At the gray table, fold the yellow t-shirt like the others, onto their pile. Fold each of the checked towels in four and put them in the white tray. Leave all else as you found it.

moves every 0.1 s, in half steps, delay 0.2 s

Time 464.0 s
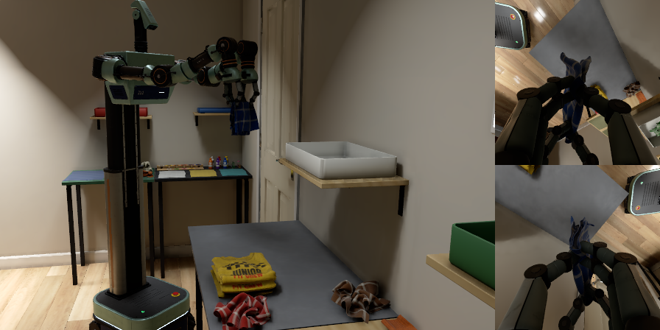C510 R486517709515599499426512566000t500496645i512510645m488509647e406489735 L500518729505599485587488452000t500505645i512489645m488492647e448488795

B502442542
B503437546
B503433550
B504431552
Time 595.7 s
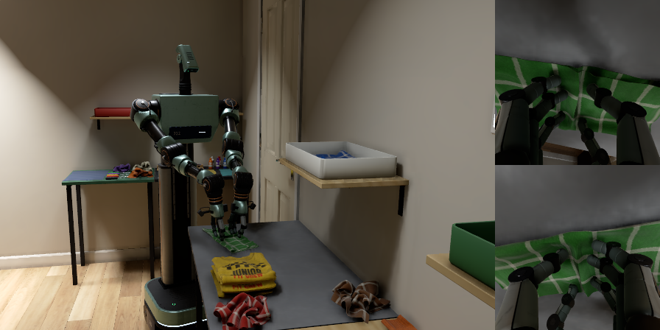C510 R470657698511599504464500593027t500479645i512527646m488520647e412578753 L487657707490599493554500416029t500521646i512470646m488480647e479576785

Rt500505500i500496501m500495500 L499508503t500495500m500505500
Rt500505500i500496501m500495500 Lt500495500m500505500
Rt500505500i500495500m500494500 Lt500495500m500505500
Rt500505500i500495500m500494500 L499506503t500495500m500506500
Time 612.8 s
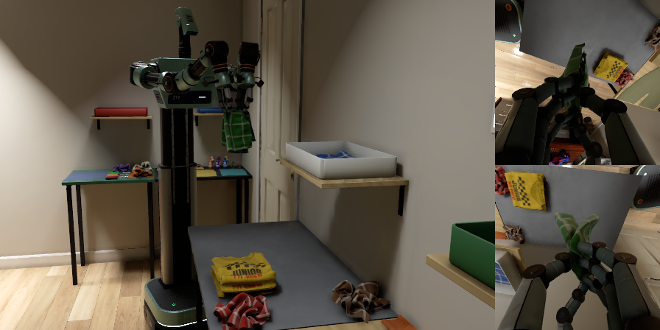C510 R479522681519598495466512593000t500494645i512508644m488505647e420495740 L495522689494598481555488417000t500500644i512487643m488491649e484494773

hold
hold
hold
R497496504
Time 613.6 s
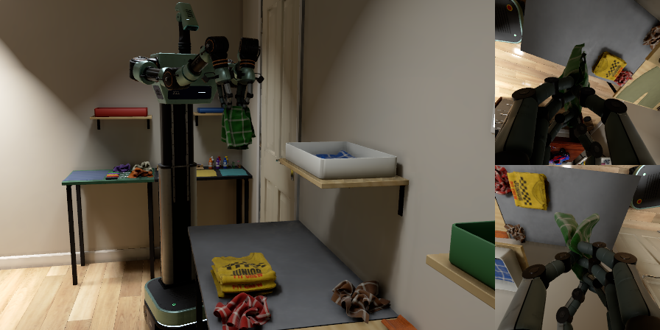C510 R480519681519598495466512593000t500494645i512508644m488505647e420492740 L495519689494598481555488417000t500500644i512487643m488491649e484490773

B486468536
B482457548
B478448558
B476443565
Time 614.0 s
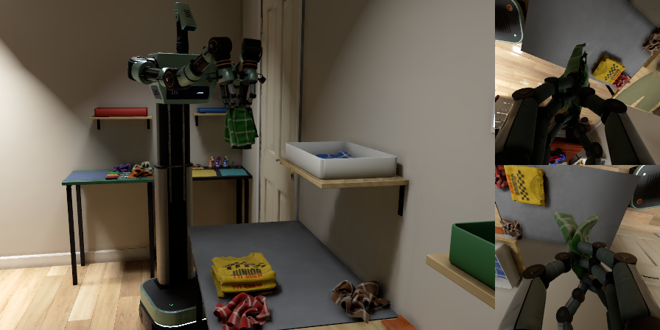C510 R483519685519598496460512591000t500494645i512508644m488505647e418492741 L498519694494598481559488420000t500500644i512487643m488491649e480490777

B475440568
B476439569
Lm500528486 B477441567
B479447561
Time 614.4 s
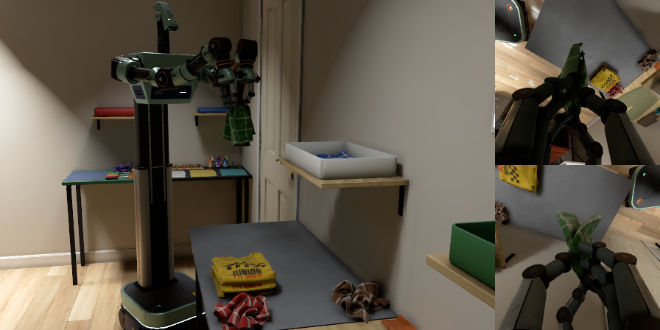C510 R482518698520598499445512583000t500494645i512508644m488505647e411492741 L495518709498598480572488432000t500499644i512487643m488491649e466490788

B482457550
B486467538
B490478526
B495490513
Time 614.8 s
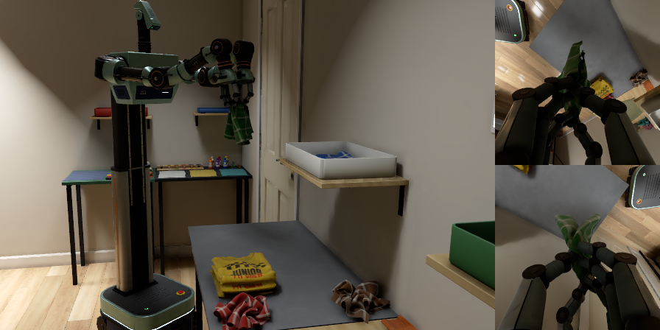C510 R483519709520598503431512571000t500494645i512508644m488505647e405491740 L494518723502598480583488446000t500499644i512487643m488491649e450490796

B499495506
B500489508
B500477517
B500466525
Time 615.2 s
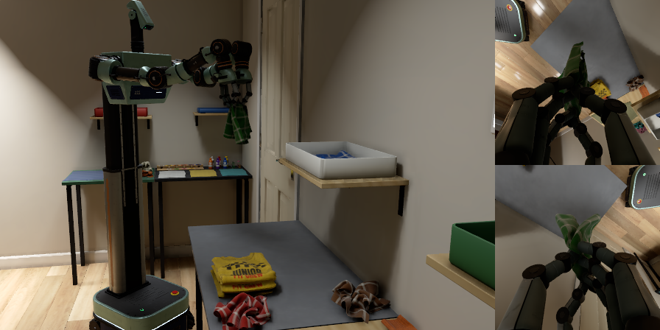C510 R483519713519598504427512568000t500494645i512508644m488505647e403491739 L493518727503598480586488450000t500499644i512487643m488491649e446490798

B500456532
B499448537
B500441542
B500436547
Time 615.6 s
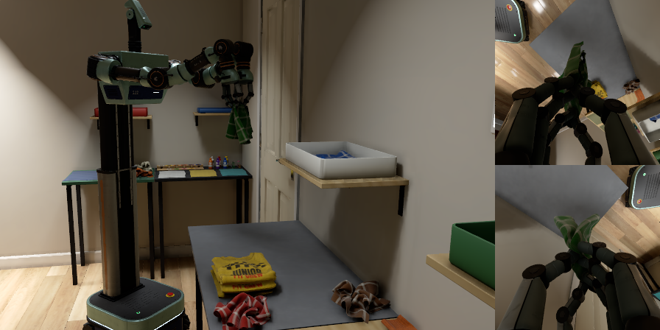C510 R484519713519598505423512563000t500494645i512508644m488505647e402492733 L493519728504598480589488456000t500499644i512487643m488491649e440490794

B501433550
Lm500528486 B501430553
B502430553
B502430552
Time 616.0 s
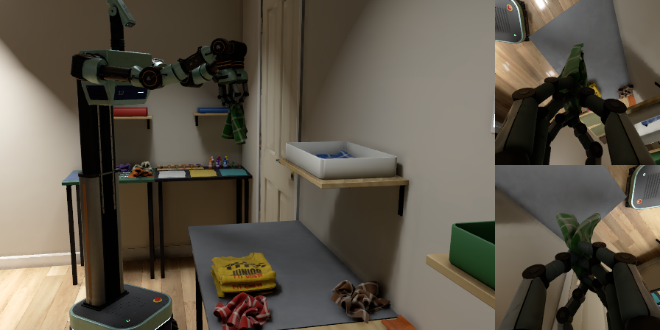C510 R482519709518598507415512552000t500494645i512508644m488505647e398491719 L489519725506598481594488468000t500499644i512487643m488491649e428490785

B501432551
B501433550
B500440545
B500446540
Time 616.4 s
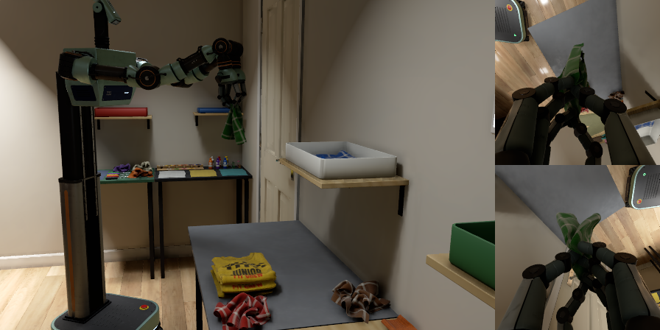C510 R482519706517598510408512539000t500494645i512508644m488505647e398491703 L487519723509598482598488483000t500499644i512487643m488492649e417490773

B500453535
B500460530
B500471522
B500481514
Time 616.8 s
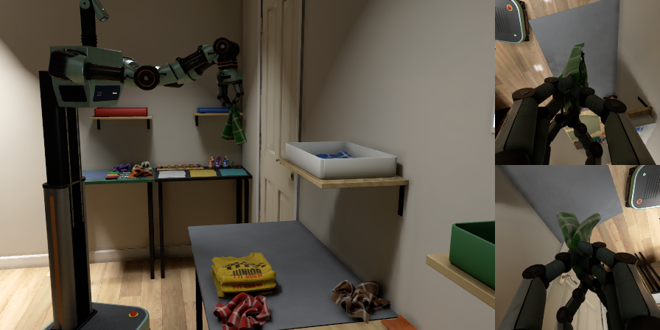C510 R482519703516598512405512527000t500494645i512508644m488505647e399491691 L484519721511598484599488495000t500499644i512487643m488492649e410490762

B500491506
B500496502
B501494501
B502487502
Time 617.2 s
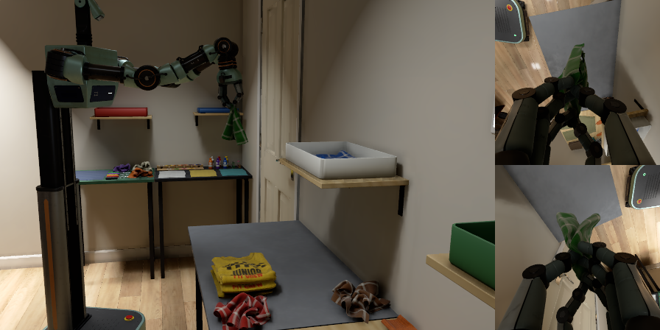C510 R482519702515598513403512523000t500494645i512508644m488505647e400491686 L484519719512598485599488500000t500499644i512487643m488492649e407490758

B504480504
B505474505
B506468505
B507462506
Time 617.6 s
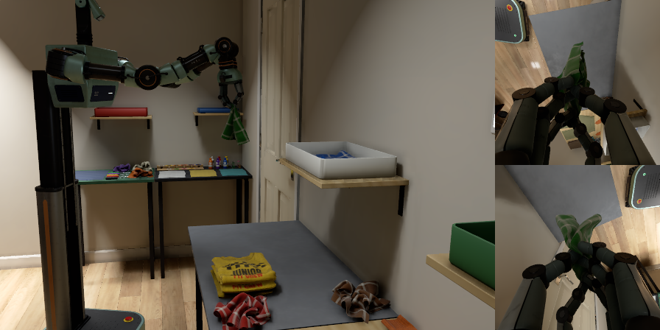C510 R483518702515598512403512522000t500494645i512508644m488505647e400492682 L484519719512598484599488500000t500499644i512487643m488492649e408490754

B508457507
B509453508
B509449509
B511443510
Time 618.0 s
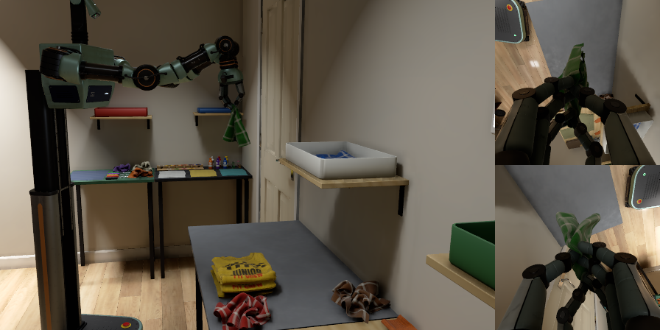C510 R484519687515598513403512521000t500494645i512508644m488505647e402492668 L486519704512598485599488502000t500499644i512487643m488492649e408490740

B511440510
B512436510
B513434511
B514430512
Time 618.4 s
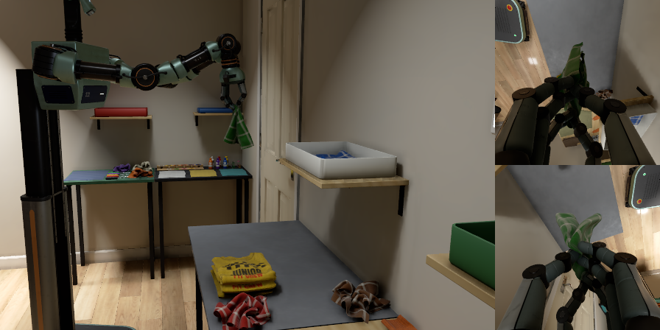C510 R487518670514598513402512518000t500494645i512508644m488505647e406492647 L488518687513598485599488505000t500499644i512487643m488492649e410490719

B514429512
B514426512
B515424512
B515424513
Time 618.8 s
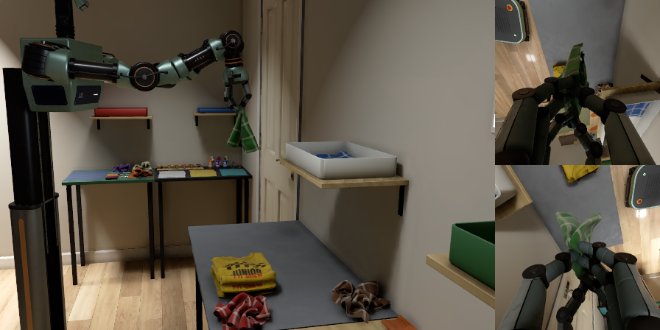C510 R492519646514598514402512515000t500495645i512508644m488505647e411492622 L492519663513598485599488508000t500499644i512487643m488492649e413490694

B514424513
B514424513
B514425512
B515427512
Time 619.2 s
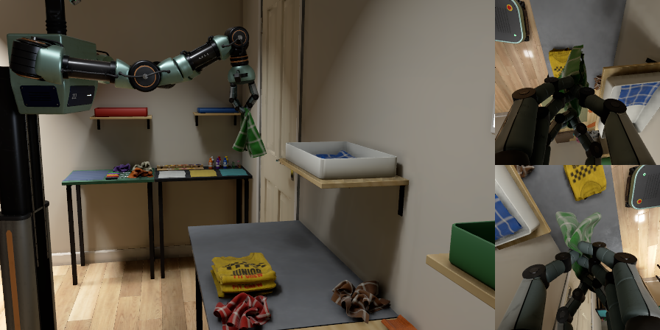C510 R498519620513598515401512511000t500495645i512508644m488505647e418492593 L498519638514598486599488512000t500499644i512487643m488492649e417490666

B514428512
B513432512
B513433511
B512438510
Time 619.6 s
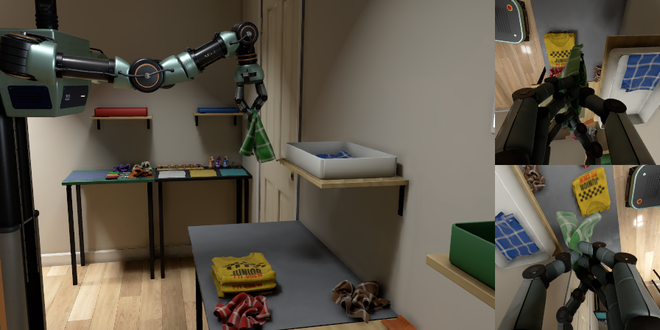C510 R504519596513598515401512507000t500495645i512508644m488505647e425492566 L503519613514598487598488515000t500499644i512487643m488492649e422490638

B511441510
B511444510
B510448509
B509454507
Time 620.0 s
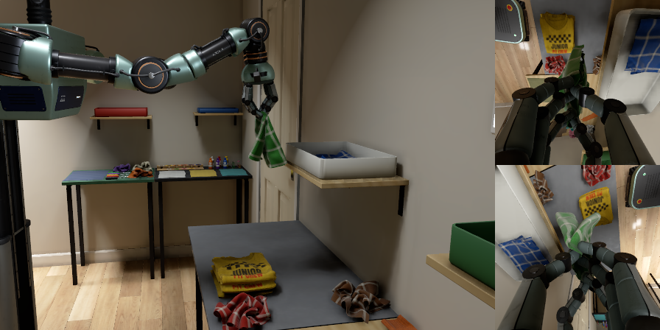C510 R511519575512598516401512504000t500495645i512508644m488505647e433492543 L509519592515598487598488518000t500499644i512487643m488492649e427490615

B507460506
B507465506
B505470505
B504477504
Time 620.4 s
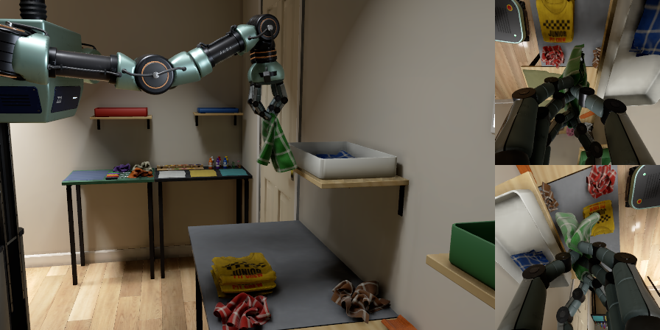C510 R516519559512598516401512502000t500495645i512508644m488505647e439492526 L514519576515598487597488520000t500499644i512487643m488492649e431490597

B503483503
B502489502
B501494501
hold
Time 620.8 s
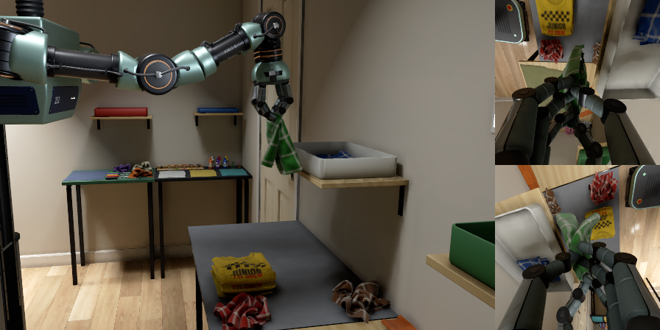C510 R519519551512598516401512501000t500495645i512508644m488505647e442492517 L517519568515598488597488522000t500499644i512487643m488492649e434490588

hold
hold
hold
hold
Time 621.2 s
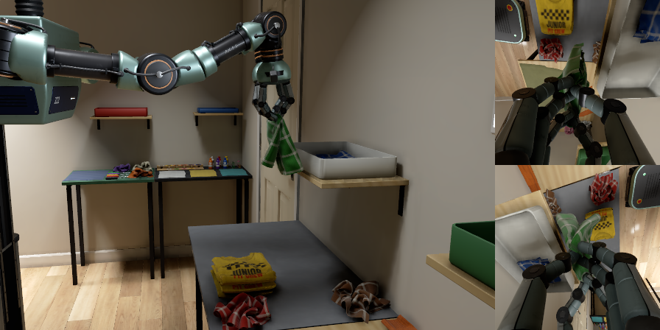C510 R519519550512598516401512501000t500495645i512508644m488505647e442492516 L517519568515598487597488522000t500499644i512487643m488492649e434490587

hold
hold
hold
hold
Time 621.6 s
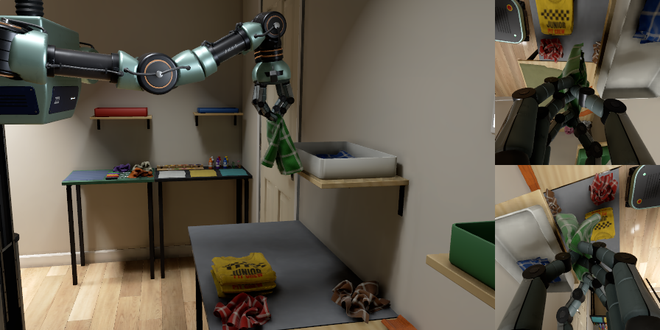C510 R519519551512598516401512501000t500495645i512508644m488505647e442492516 L517519568515598487597488522000t500499644i512487643m488492649e434490587

hold
hold
R494502496 L495502498
R492524488501498502500 L490524489499498503500
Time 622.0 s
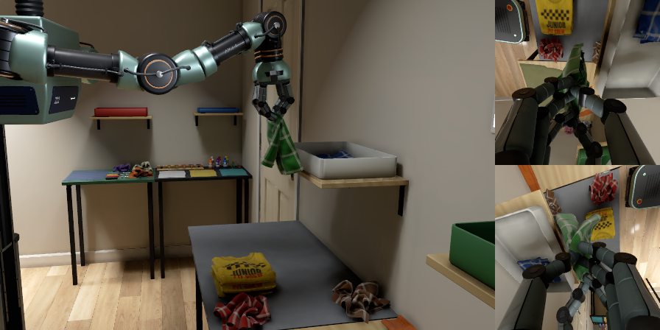C510 R519519551512598516401512501000t500495645i512508644m488505647e442492516 L517519568515598487597488522000t500499644i512487643m488492649e434490587

R488548479500498504500 L486548480498496505500
R487560473501498506500 L484560475498496505500
R487560473501498506500 L484560475498494505500
R487560473501498506500 L484558476498494505500
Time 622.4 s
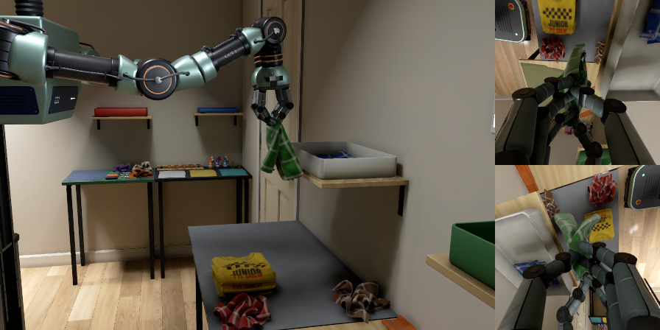C510 R518524549510598516401510500000t500495645i512508644m488505647e442496515 L516524566513598487597490523000t500499644i512487643m488492649e434493586

R489554477500498504500 L484554476498496505500
R490534485499498503500 L487534486
hold
L495498503
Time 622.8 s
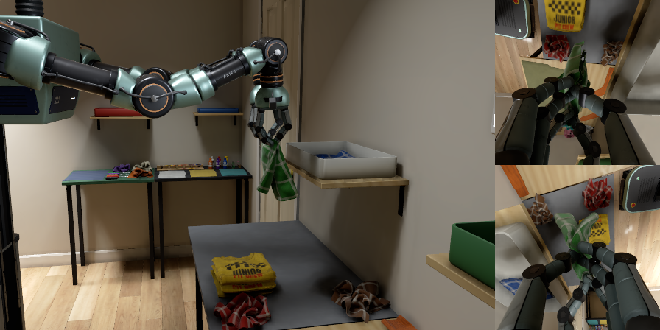C510 R516536543506598517400506499000t500495645i512508644m488505647e440505512 L514536561510599486596494527000t500499644i512487643m488492649e432499583

hold
hold
hold
B501500500
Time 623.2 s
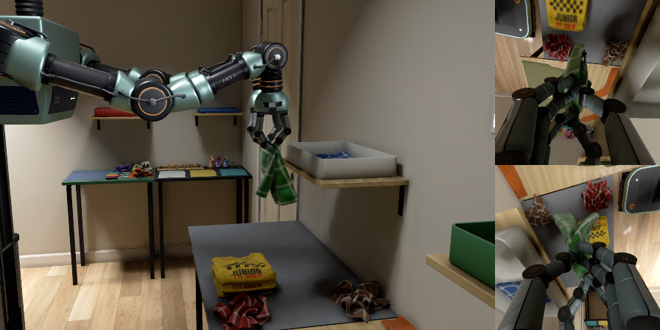C510 R516538543505598517400506498000t500495645i512508644m488505647e440507512 L513538560509599486596495527000t500499644i512487643m488492649e431500583

B506501500
B515504500
B525506500
B534508500
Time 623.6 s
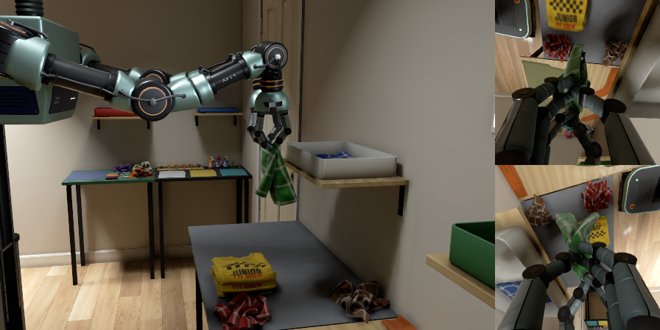C510 R516538543505598517400506498000t500495645i512508644m488505647e441506512 L514538560510599486596494527000t500499644i512487643m488492649e432500583

B542509500
B549511500
B553512500
B553512500
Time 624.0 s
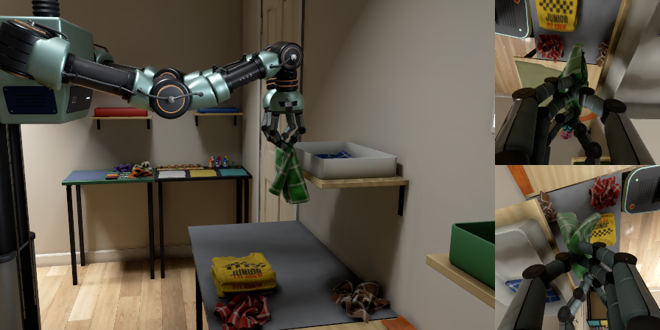C510 R529538547505598517400506498000t500495645i512508644m488505647e454506516 L526538564510599486596494527000t500499644i512487643m488492649e445499588

B551511500
B549511500
R490496498 B544510500
B536508500
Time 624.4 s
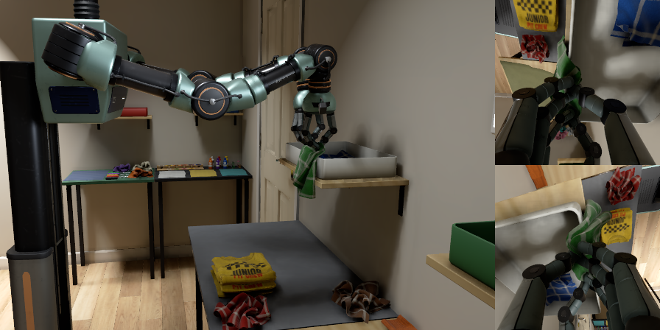C510 R551538555505599516400505498000t500495645i512508644m488506647e474506523 L548538572509599486596495527000t500499644i512487643m488492649e465500595

B528506500
B519504500
hold
hold
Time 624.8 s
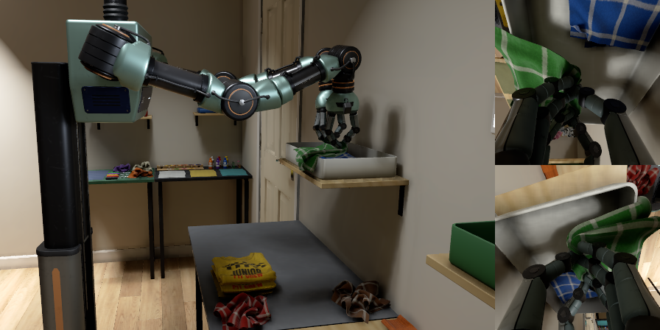C510 R567539560505599516400505498000t500495645i512508644m488505647e490507529 L564538578509599486596495527000t500499644i512487643m488492649e481501600

hold
hold
hold
hold
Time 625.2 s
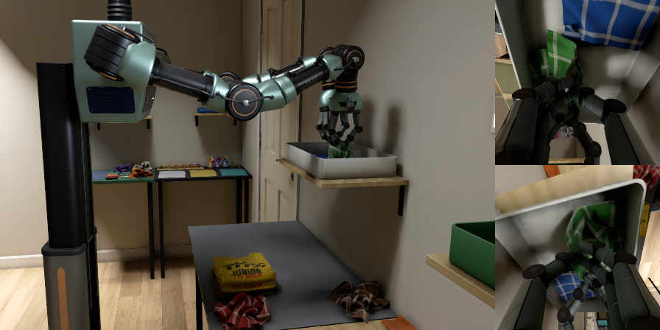C510 R567538560505598516400506498000t500495645i512508644m488505647e492507530 L565538578510599486596494527000t500499644i512487643m488492649e483501600

hold
hold
hold
hold
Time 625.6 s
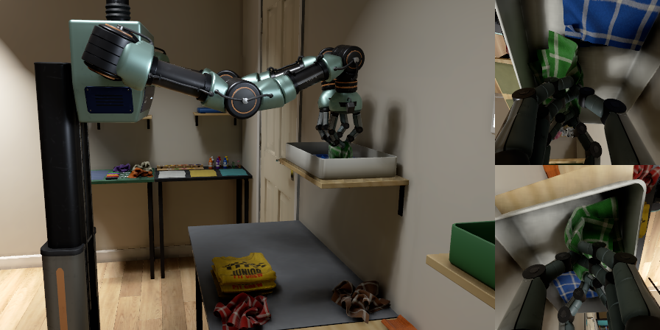C510 R568539561505599516400505498000t500495645i512508644m488505647e492506529 L565538578509599486596495527000t500499644i512487643m488492649e483500601

hold
hold
hold
R512504503501502493500 L512504506501500493500
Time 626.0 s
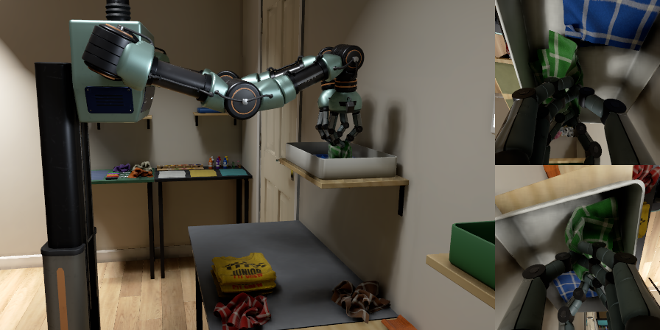C510 R567538560505598517400506498000t500495645i512508644m488505647e492507529 L565538578510599486596494527000t500499644i512487643m488492649e483500601

R525508506502502486500 L524508509502502486500
R528510507502502481500 L528512509503502483500
R527512505502502481500 L528514507502500481500
R527516505501502484500 L527516505503500483500
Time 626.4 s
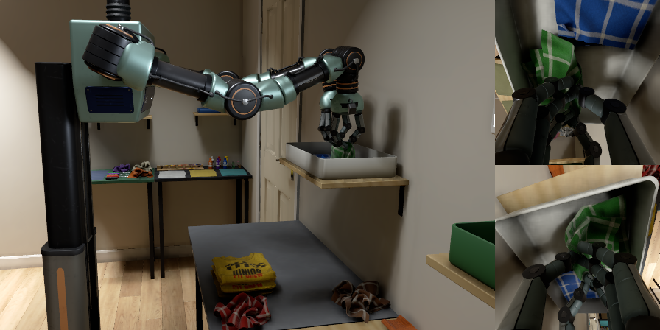C510 R571539561510598517401510499000t500495645i512508644m488506647e492507529 L568539578514598486596490526000t500499644i512487643m488492649e483500601

R526518503501502484500 L525518506503500483500
R526522503501502484500 L525522506503500483500
R523526502501500484500 L522526505502498486500
R521526503501500484500 L521526503504498485500
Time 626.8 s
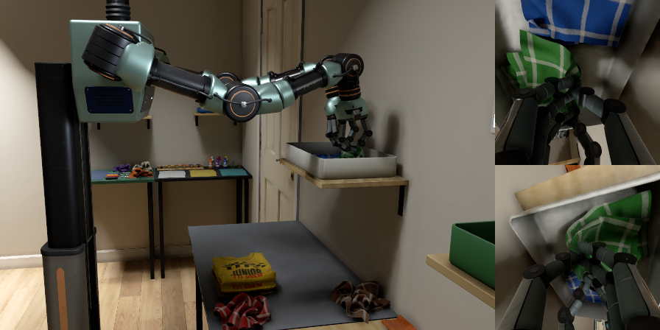C510 R578543562522596518402522500000t500495645i512508644m488506647e491509530 L575543579526596488594478525000t500499644i512487643m488492649e483502601

R519526502501502484500 L520526504504498485500
R519528502501502484500 L517530503503498483500
R516528501501502484500 L515526504504498485500
R507516501 L505516502
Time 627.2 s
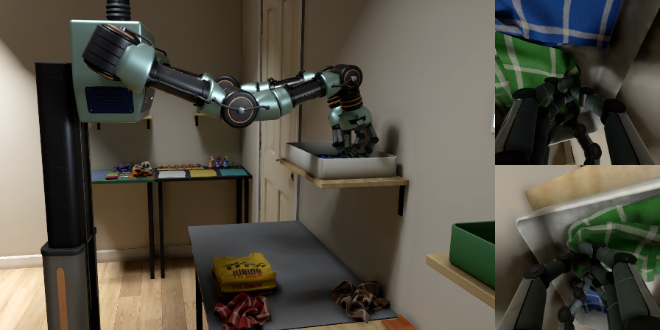C510 R583549563532593518405532501000t500495645i512508644m488506647e489512530 L581549580536593491591468526000t500499644i512487643m488492649e482505601

L500504500500500496500
hold
R496498500
Lt500479486i500507497
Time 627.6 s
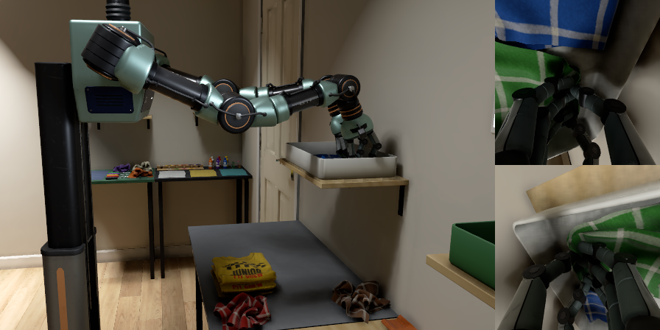C510 R586553563539590518408539502000t500495644i512508644m488506647e488515530 L584552580542590492588461526000t500499644i512487643m488492649e481507600

R498500501t500517490i500491496m500483491 L495500503t500485490i500505499m500522489
R501502502t500501497i500502500m500499496 L497500504t500503498i500498501m500505495
Rt500485500i500512502m500514499 L497500504t500520501i500491503m500489497
R500498500t500481502i500514503m500517500 Lt500522502i500490503m500485498
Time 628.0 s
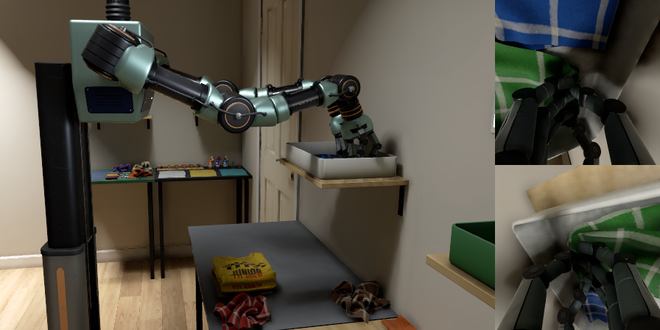C510 R586553563538590518408539502000t500494644i512508644m488506647e488515530 L584553580542590492588461526000t500499644i512487643m488492649e481507600

R497496499t500483502i500513502m500517501 Lt500524502i500491502m500484499
R497494499t500492501i500506501m500508500 L496494500t500512501i500496501m500491500
R496492500t500498500m500503500 L496490500t500504500m500497500
R498488501 L498488501
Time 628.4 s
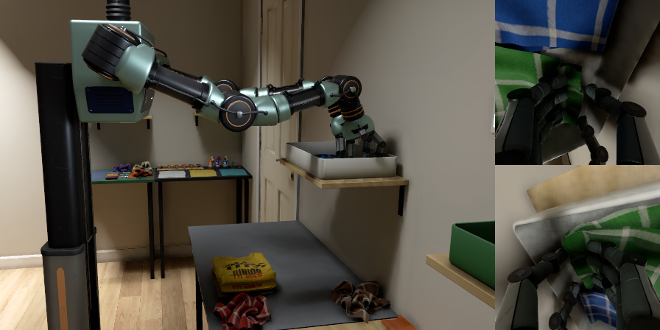C510 R587553563539590518408539502028t500477645i512522647m488522647e489514530 L584553581542590492588461526028t500523645i512478646m488478646e481507601

R498486501 L498486501t500499500
R498482501 L496482502
R496478500 L494478501499500503500
R493470499501498502500 L491472500500500504500
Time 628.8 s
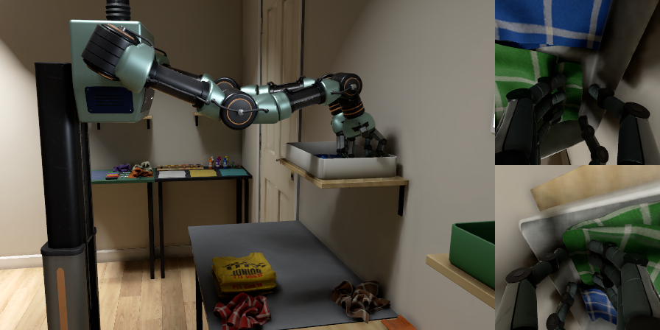C510 R587551564538590518408539502030t500476645i512523647m488523647e489513530 L585551581542590492588461526030t500524645i512477646m488477646e481505601

R488464499501498506500 L487464502498500505500
R485458496500500509500 L482460500499500507500
R478454491498500510500 L474452515498502510500
R473448484497498512500 L463446535497502512500
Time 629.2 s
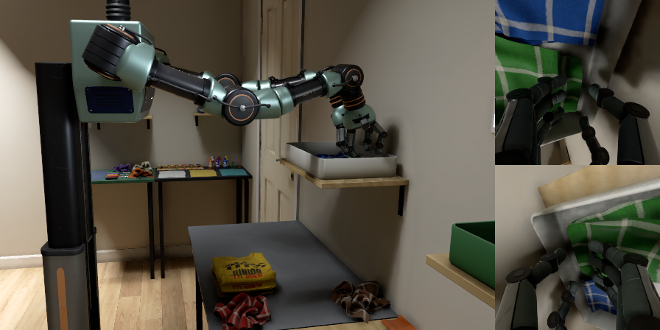C510 R586545563536591519407536501030t500476645i512523647m488523647e490510530 L584545581539592491590464526030t500524645i512477646m488477646e482502601

R466442480496498515500 L453442551499500516500
R459434479495500518500 L447434552500500518500
R454438478493500519500 L442436550500502520500
R453442476494498516500 L442444545501502517500
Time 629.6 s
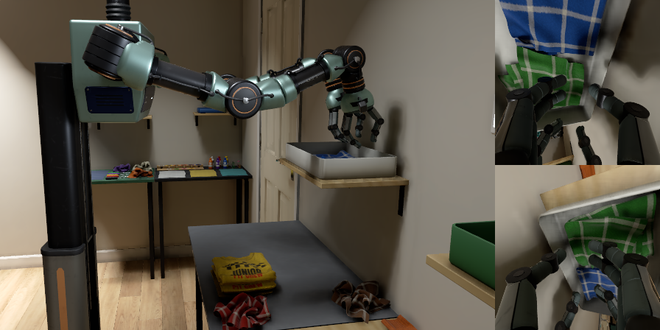C510 R581535560527595517404527500030t500476645i512523647m488523647e492506529 L577534588530595490593473526030t500524645i512477646m488477646e483503604

R465464481496498511500 L457464531502500513500
R482482491498500505500 L478484515
hold
hold
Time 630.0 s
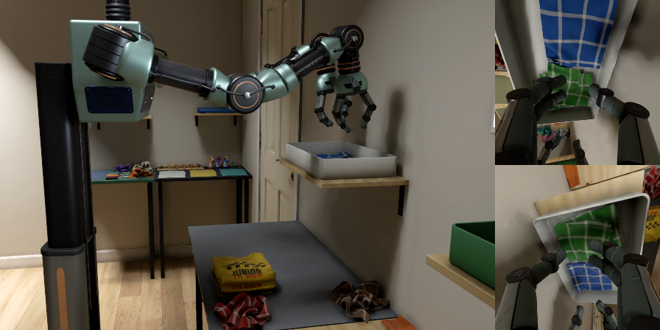C510 R573525556518597514402518499030t500476645i512523647m488523647e493503528 L567525596521597491595482525030t500524645i512477646m488477646e484503607

hold
hold
R485518511496502500500
R479538521490504502500
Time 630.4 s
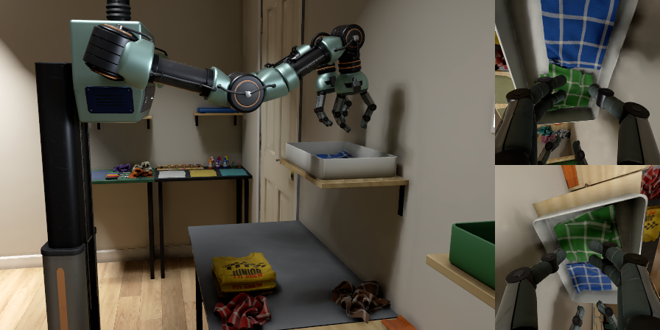C510 R574525556517598514402517499030t500476645i512523647m488523647e494502528 L568525596520598491595483525030t500524645i512477646m488477646e484503608

R477550526488504503500 L496498500
R481548525488502503500
R484552518490502502500
R488552512495502503500
